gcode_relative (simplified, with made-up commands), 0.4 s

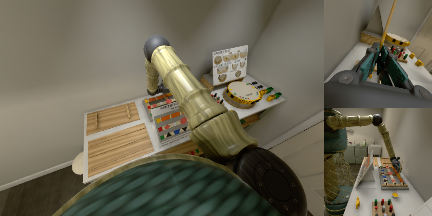R 793 -526 150, -8 -99 -9, -100 8 1, 7. Base. Head -27 50. Camera 120 -35 817, 58 -29 -76, -45 -89 0

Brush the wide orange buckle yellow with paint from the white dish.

G91 G1 X31.8 Y68.4 Z-7.1 A-8.2 B0.7 C-0.3 S0.1
